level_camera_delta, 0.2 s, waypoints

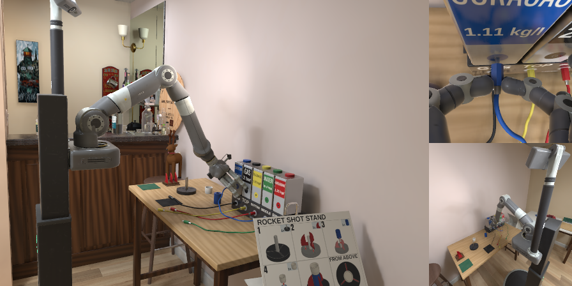R 119 487 1704, 61 77 20, 41 -9 -91, 8, tips 0 -20 158, 30 94 177, 0 11 160, -30 95 177. Base. Camera 622, 1 15 99, 100 -5 0

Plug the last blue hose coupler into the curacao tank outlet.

R503500500514496473492t500518489i500499501m500473481r500500500 B500500500
